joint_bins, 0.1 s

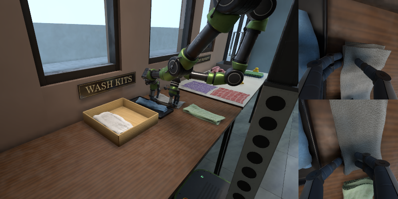R joints -19 1 92 25 -85 107, 447 -78 26, 1 -23 -97, 3 -97 23, 30, tips 0 -24 146, 12 23 147, -12 23 147. L joints -19 34 41 52 -64 91, 615 -69 26, 0 -17 -99, 3 -99 17, 30, tips 0 24 146, 12 -23 147, -12 -23 147. Torso joints 711. Base. Camera -107 899 546, 58 -71 -41, -77 -64 4

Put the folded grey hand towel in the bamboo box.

128 128 128 128 128 127 60 128 128 128 128 128 128 128 128 128 128 128 126 128 129 127 60 128 128 128 128 128 128 128 128 128 128 128 128 128
